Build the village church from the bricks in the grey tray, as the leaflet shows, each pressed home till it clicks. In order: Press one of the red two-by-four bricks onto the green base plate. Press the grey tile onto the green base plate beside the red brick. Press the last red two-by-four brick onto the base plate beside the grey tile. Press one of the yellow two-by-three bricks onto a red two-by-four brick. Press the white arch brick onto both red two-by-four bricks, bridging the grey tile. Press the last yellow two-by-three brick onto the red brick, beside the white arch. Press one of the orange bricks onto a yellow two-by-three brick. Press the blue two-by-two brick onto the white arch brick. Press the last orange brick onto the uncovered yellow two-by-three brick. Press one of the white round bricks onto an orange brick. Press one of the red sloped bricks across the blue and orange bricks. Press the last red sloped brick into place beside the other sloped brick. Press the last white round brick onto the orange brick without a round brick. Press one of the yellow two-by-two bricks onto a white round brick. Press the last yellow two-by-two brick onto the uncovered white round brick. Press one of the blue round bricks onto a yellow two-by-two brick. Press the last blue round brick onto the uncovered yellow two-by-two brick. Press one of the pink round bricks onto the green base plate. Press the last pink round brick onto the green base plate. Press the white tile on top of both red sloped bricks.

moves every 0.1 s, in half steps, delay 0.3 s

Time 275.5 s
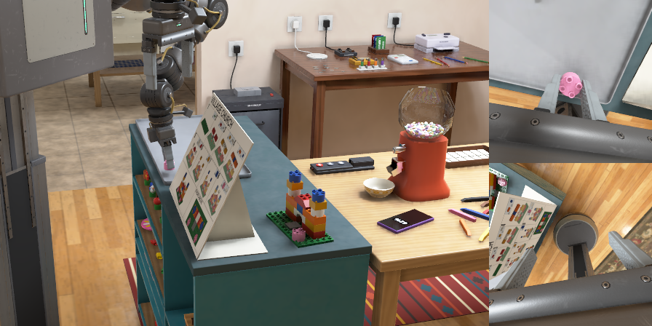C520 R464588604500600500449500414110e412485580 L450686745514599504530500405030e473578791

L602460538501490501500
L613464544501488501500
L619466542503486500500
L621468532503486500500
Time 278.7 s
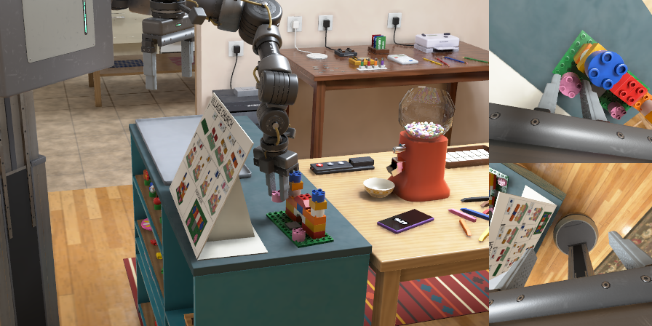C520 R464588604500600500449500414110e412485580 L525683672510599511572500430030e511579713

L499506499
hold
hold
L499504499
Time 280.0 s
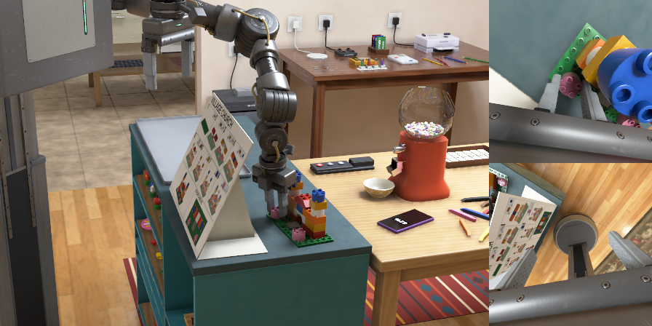C520 R464588604500600500449500414110e412485580 L525691672511599511572500430030e510584711

L500522500
hold
hold
hold
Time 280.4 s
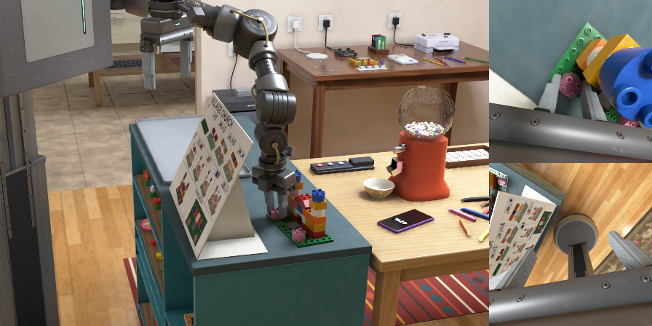C520 R464588604500600500449500414110e412485580 L525692672511599511572500430030e509584710

L500510500
L500502500500500500514
L500500500
hold
L499498501
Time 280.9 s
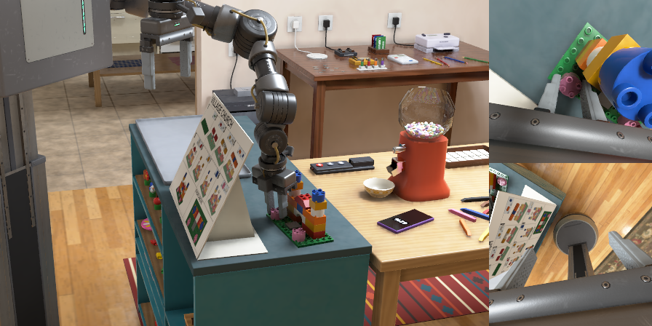C520 R464588604500600500449500414110e412485580 L525692672511599511572500430030e509584710

L497494500
L499478501
L500456500
L501426501
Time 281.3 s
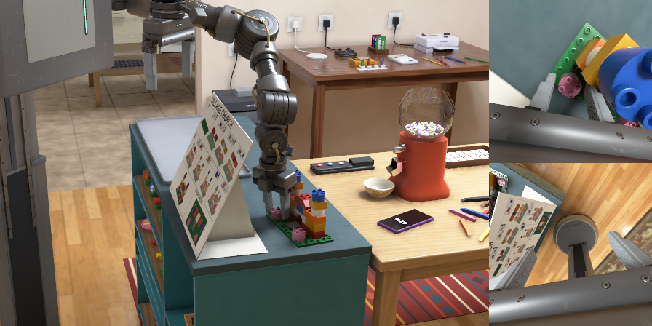C520 R464588603500600500449500414110e412485580 L525692671511599511571500430044e509584711

L500402503
L495386513e517422533
L491382525500498503500
L484398550e508422564
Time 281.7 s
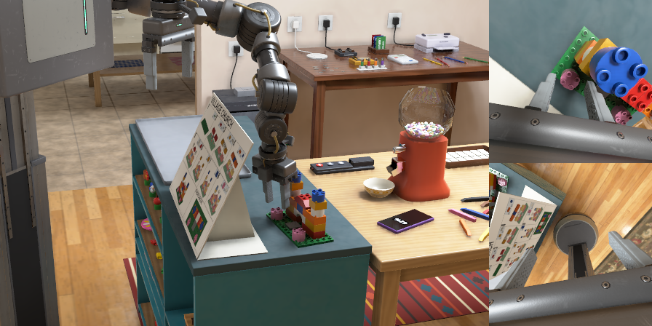C520 R465588603500600500449500414110e412485580 L525680672511599511571499430044e512577714

L478420573498498504500e500430582
L470456600498498504500e491452602
L466482612497496506500e481478617
L462506621498496504500e472500622
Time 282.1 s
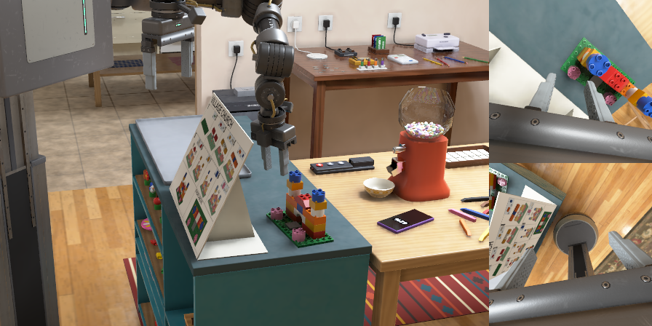C520 R464588603500600500449500414110e412485580 L522661680510599510572499431044e513562725

L462518621497496503500e464504622
L461528619497496503500e454516623
L463528618496496504500
L460530618
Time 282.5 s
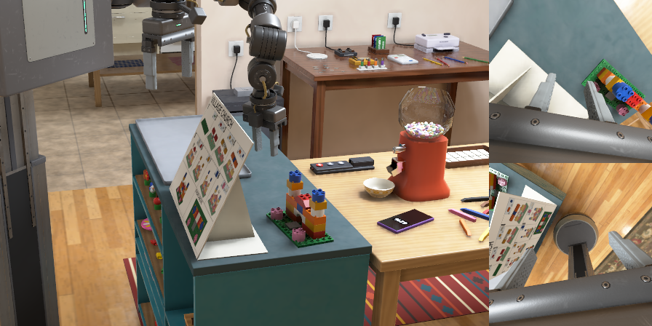C520 R464588604500600500449500414110e412485580 L516660701508599508574500432044e509560747

L458528619497498503500
L456528616496498504500
L453528616496496504500
L447528610496496504500
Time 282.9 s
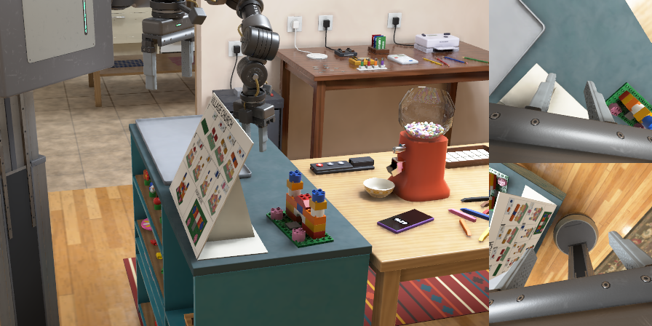C520 R464588604500600500449500414110e412485580 L509665723506600506575500434044e498563769

L440528609497496503500
L435528603497496503500
L426528600497496503500
L418526588497496503500
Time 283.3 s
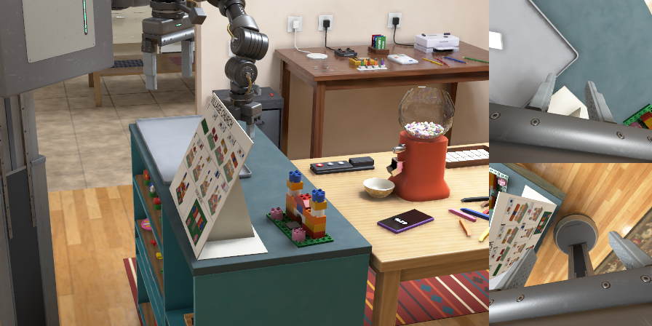C520 R464588604500600500449500414110e412485580 L500671744503600504576500435044e482563787

L413524577496498501500
L420524558496498501500
L432526548497498503500
L448526535
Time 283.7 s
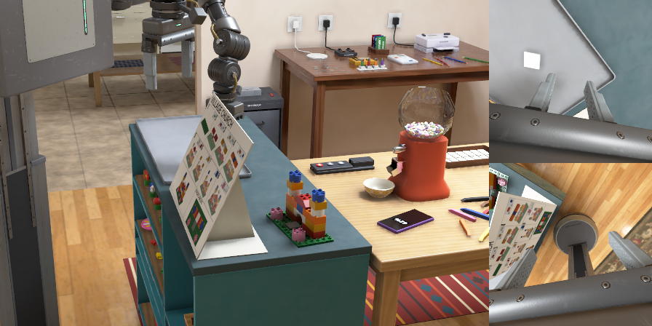C520 R464588604500600500449500414110e412485580 L485676761501600502578500437044e467560798

L464526526499498501500e500496503
L477526516e510500496
L487524510e516506491
L493516504
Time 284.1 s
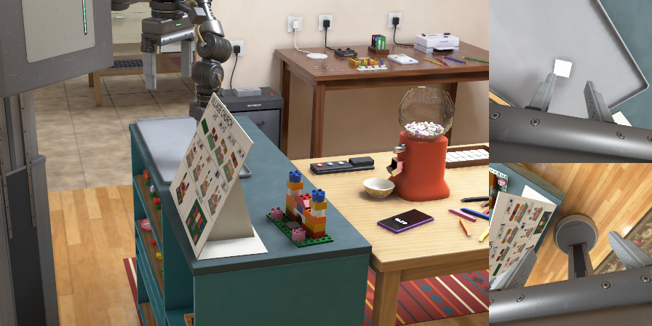C520 R464588604500600500449500414110e412485580 L475681769500600501578500438044e463558801

hold
hold
hold
hold
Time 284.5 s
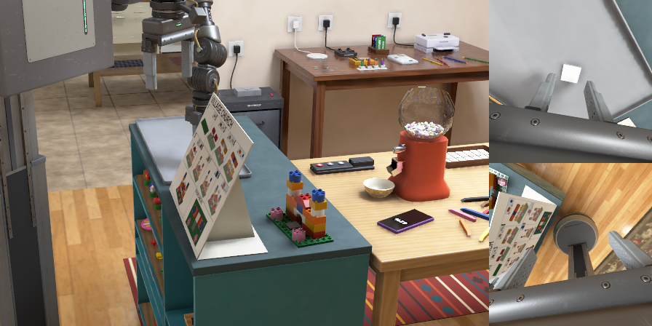C520 R464588604500600500449500414110e412485580 L473684770500600500579500438044e465559800

L500514497
L502528496
L500540497
L501542499500498500500
L500538497
L499530499
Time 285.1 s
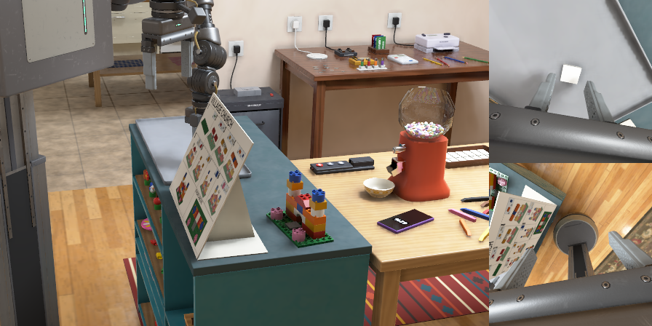C520 R464588604500600500449500414110e412485580 L473687770500600500579500438044e468562798

L499516501
L499506501
hold
hold
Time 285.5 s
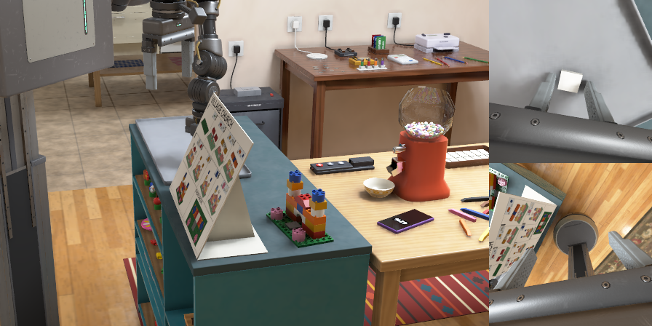C520 R464588604500600500449500414110e412485580 L473694769500600500579500439044e472566795

L500500500500500500460
L500500500500500500460
L500500500500500500460
L500498500500500500469
hold
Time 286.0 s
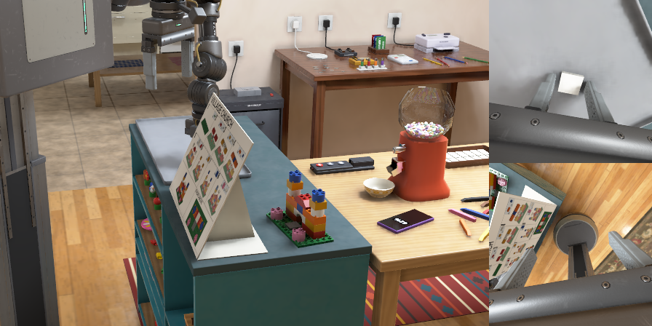C520 R464588604500600500449500414110e412485580 L473694769500600500579500439036e472566795

hold
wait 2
L500480500
L501460499
L507446493500502500500
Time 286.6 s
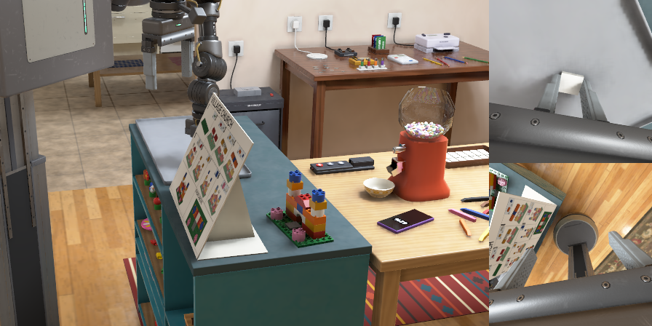C520 R464588604500600500449500414110e412485580 L473694769500600500579500439031e472566795

L513448485
L533450468500506500500
L552454453500508500500
L574456436500512500500
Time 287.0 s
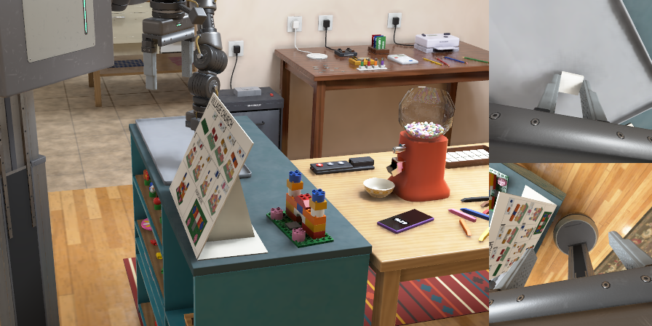C520 R464588604500600500449500414110e412485580 L474686768500600500579500438031e467561798

L586460425501512501500
L592462416501514501500
L592466414501514501500
L586468408500516500500
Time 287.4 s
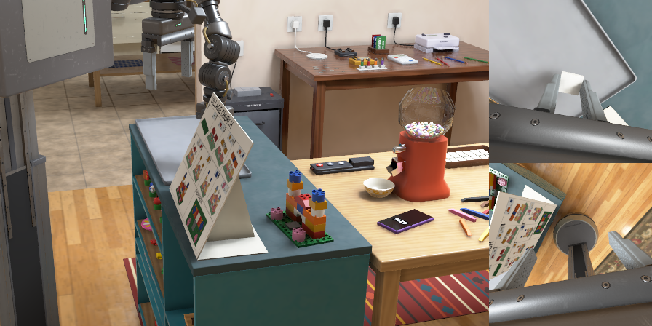C520 R464588604500600500449500414110e412485580 L486677758500600500574500433031e470561797

L582470401500516500500
L575472396500516500500
L572474393500514500500
L568476389501514499500
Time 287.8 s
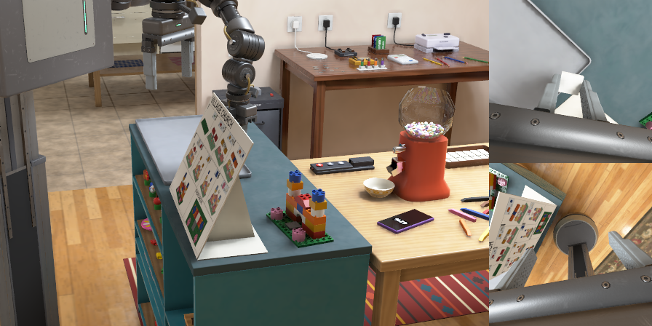C520 R464588604500600500449500414110e412485580 L502671741500600500568500426031e483565786

L564476387501516499500
L560478386500516500500
L560478386500514500500
L557480383500514500500
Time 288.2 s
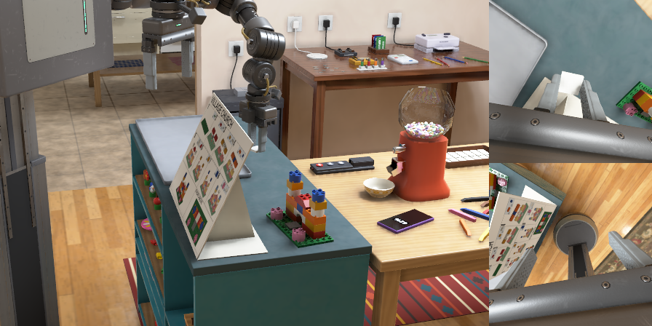C520 R464588604500600500449500414110e412485580 L515667721500600500560500420031e496568770

L556480381500514497500
L553480381500516500500
L553480381500516500500e536494384
L550484387500514500500e530490381
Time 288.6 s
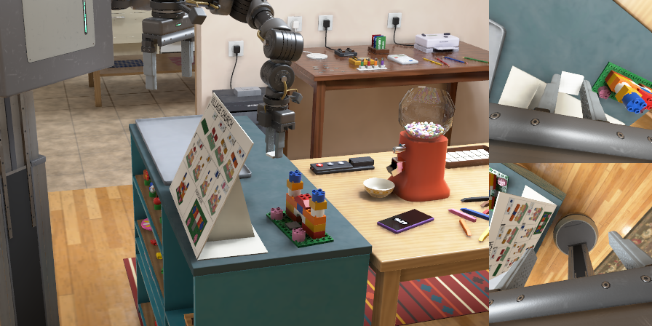C520 R464588604500600500449500414110e412485580 L526663699500600500552500415031e507570751

L545490397500512497500e525480383
L539498411500510497500e514482399
L536504422499510499500e508490407
L529512437500508500500
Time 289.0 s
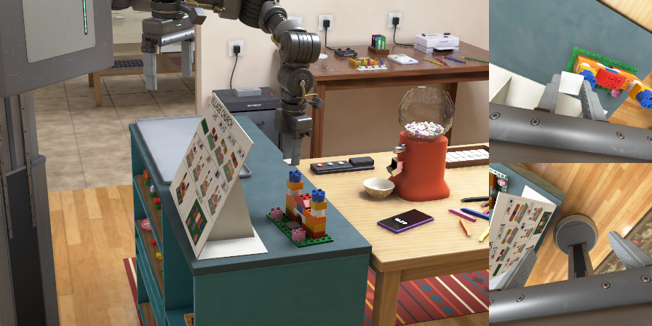C520 R464588603500600500449500414110e412485580 L535660678500600500544501410031e512568729

L524518450500508500500
L517524465
L512528475
L506532486499502499500
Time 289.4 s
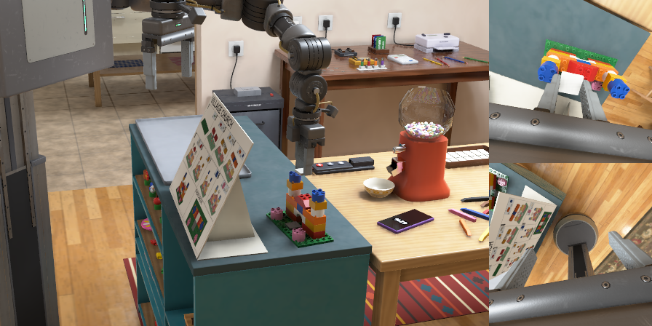C520 R464588603500600500449500414110e412485580 L541662665500600500539501408031e513568713

L503534492
L501534499
L500528500
L500518500
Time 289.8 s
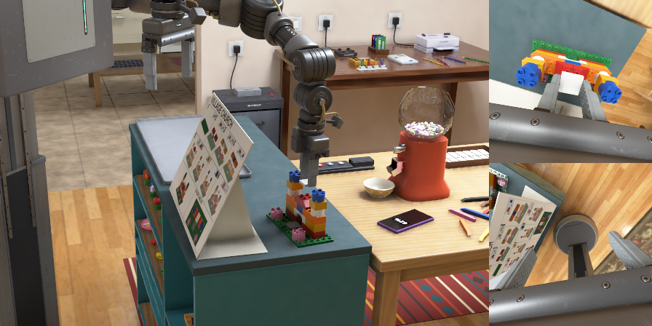C520 R464588603500600500449500414110e412485580 L543667662500600500537500407031e512571707

hold
hold
hold
L497502500
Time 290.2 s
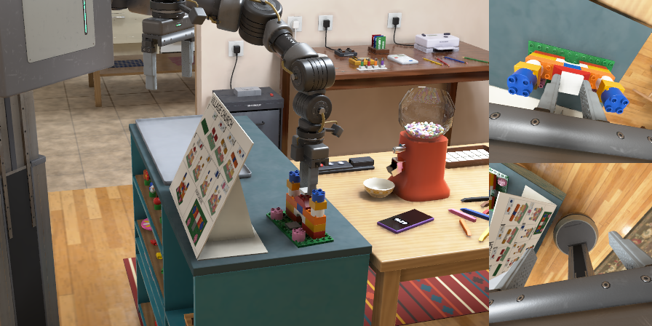C520 R464588604500600500449500414110e412485580 L543671661500600500537500407031e512574706

L496506498501500499500
L496508498
L497508497
L497506497
L496506498
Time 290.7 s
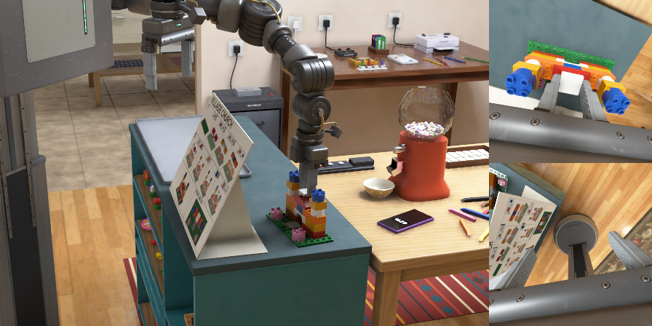C520 R464588604500600500449500414110e412485580 L542672661501600500537500407031e511575706

L497510500
L500514500
L500520500
L501524501
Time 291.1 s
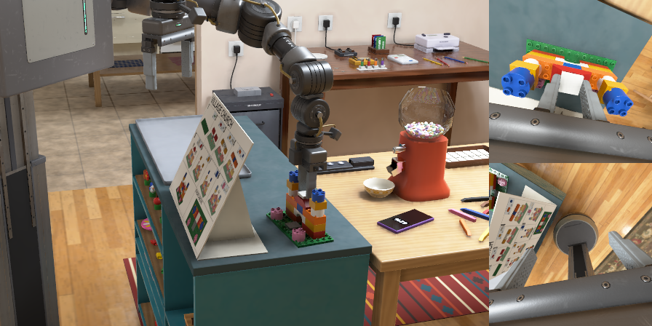C520 R464588604500600500449500414110e412485580 L542674661501600500537500407031e511575705

L501522501
hold
hold
L501510501
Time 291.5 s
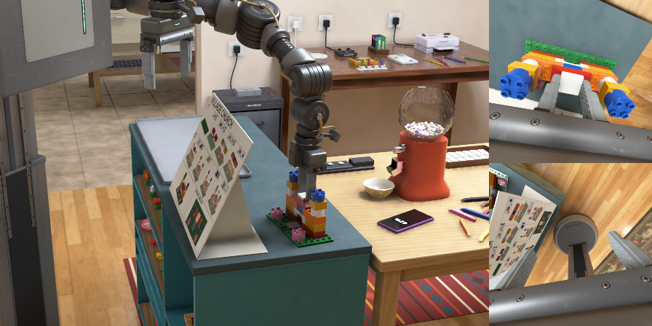C520 R464588604500600500449500414110e412485580 L542674661501600500537500407031e511576704

L501500501500500500513
L501498501
hold
hold
L497494500
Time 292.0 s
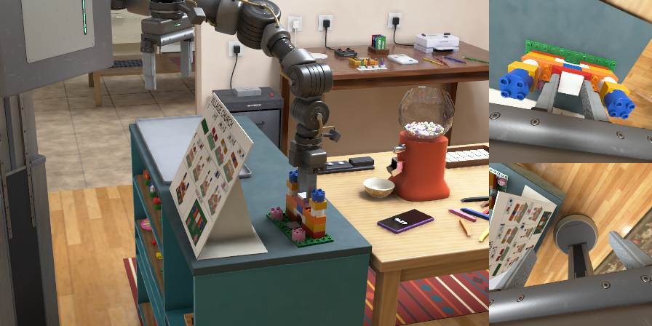C520 R465588603500600500449500414110e412485580 L542675661501600500537500407044e511576705

L497478500
L500456500
L501424499
L501404501
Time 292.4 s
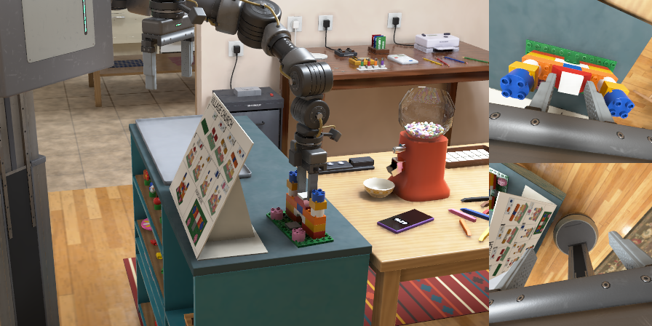C520 R464588603500600500449500414110e412485580 L542673661501600500537500407044e511575706

L497400511e510424531
L494412525e510420534
L489440549e507428551
L487466573
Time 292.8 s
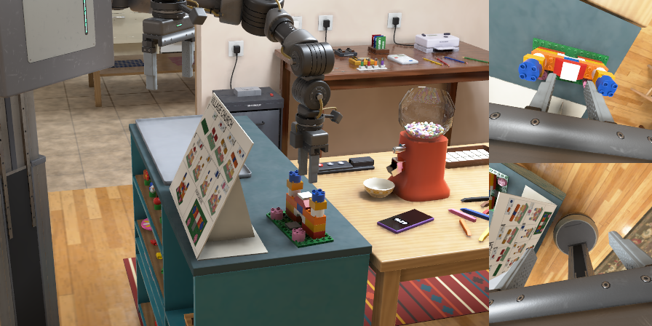C520 R465588604500600500449500414110e412485580 L542658661502600500537500407044e513565710

L483488590
L484496594
L485498580
L487500565
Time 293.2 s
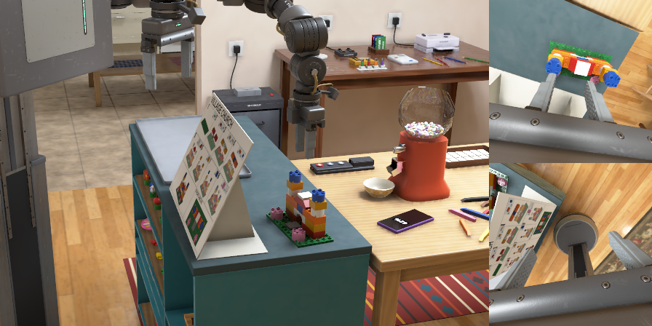C520 R464588603500600500449500414110e412485580 L540649673502600500537500407044e514555723

L490500542
L494500528
hold
L500500506
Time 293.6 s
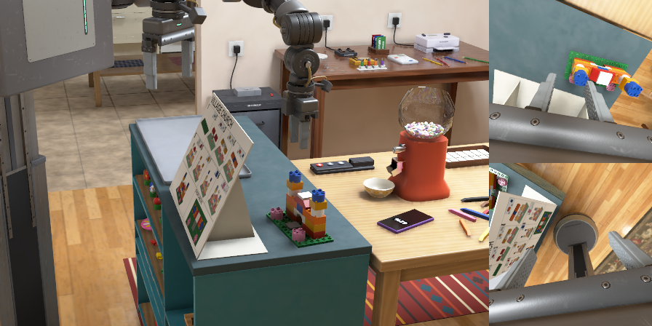C520 R464588604500600500449500414110e412485580 L537649686501600500537500407044e512555736

hold
hold
hold
hold
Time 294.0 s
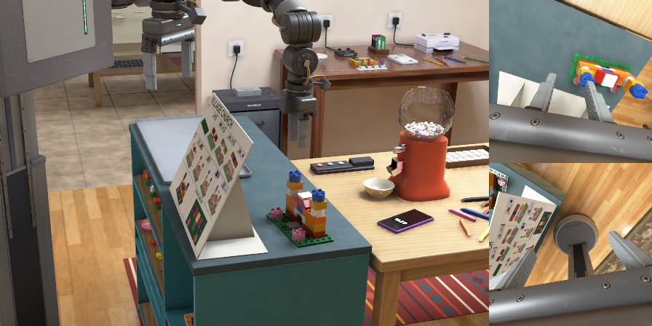C520 R464588604500600500449500414110e412485580 L537649688501600500537500407044e512555737

hold
hold
hold
hold
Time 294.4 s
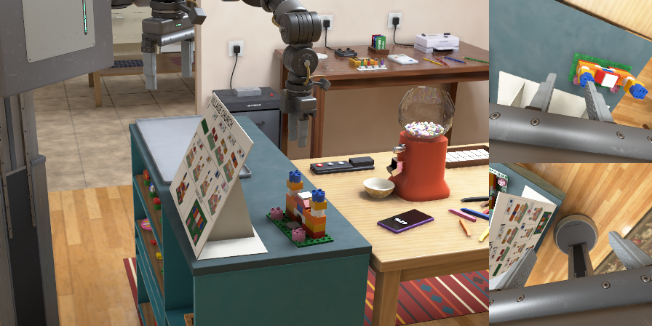C520 R464588603500600500449500414110e412485580 L537649688501600500537500407044e512555737

hold
hold
hold
hold
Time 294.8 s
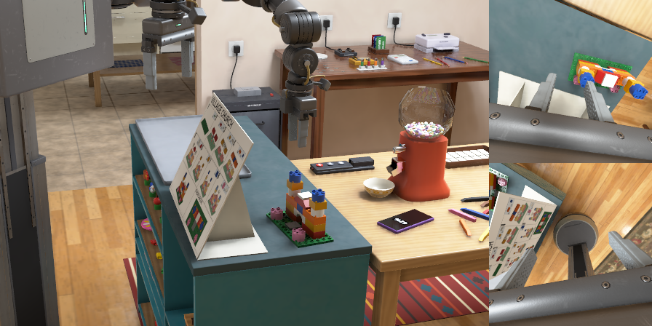C520 R464588604500600500449500414110e412485580 L537649688501600500537500407044e512555737

done
